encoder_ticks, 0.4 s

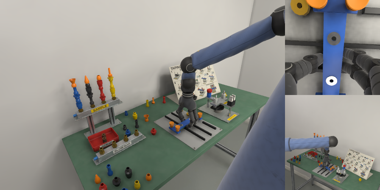R joints 99 41 -121 105 -64 0 -40, 731 -261 878, 0 0 -100, -98 -22 0, 32, tips 0 -28 176, 15 27 177, -15 27 178. Torso joints 771. Base. Camera 40 272 1495, 84 -32 -44, -39 -92 -7
3175,2512,668,3243,1322,2048,1589,32,0,-28,176,15,27,177,-15,27,178,771,0,0,2048

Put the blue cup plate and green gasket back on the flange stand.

3200,2525,678,3257,1299,2065,1589,17,0,-8,170,15,13,173,-15,12,173,772,0,0,2048
